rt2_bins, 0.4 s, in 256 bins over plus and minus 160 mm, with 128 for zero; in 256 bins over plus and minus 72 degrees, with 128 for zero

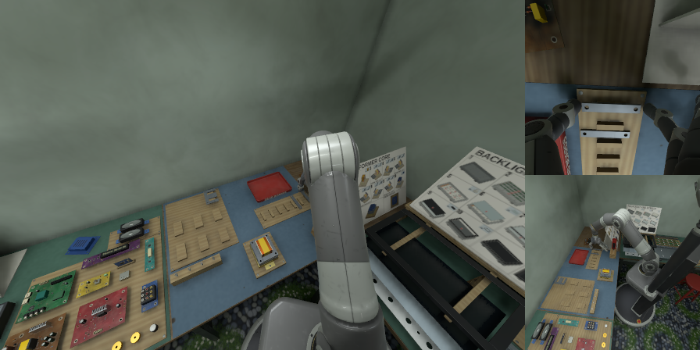R 655 57 23, -2 -2 -100, -80 -60 2, 102, tips 0 -64 176, 30 125 156, 0 62 179, -30 125 156. Base. Camera 22 173 734, 72 14 -68, 20 -98 0

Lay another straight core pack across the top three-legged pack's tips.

0 127 127 128 128 128 128 128 128 141 127 128 123 132 128 107 126 128 123 132 128 128 128
